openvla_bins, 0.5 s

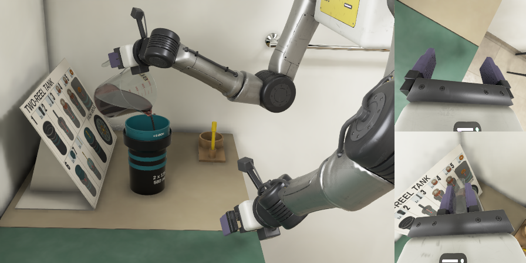R -208 -191 1205, -72 4 69, 66 -27 70, 22. L 107 188 956, -28 37 88, 93 -11 35, 94. Base. Camera 637, 4 -91 -40

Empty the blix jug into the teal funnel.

129 128 126 130 127 130 0 128 128 128 128 128 128 255 128 128 128
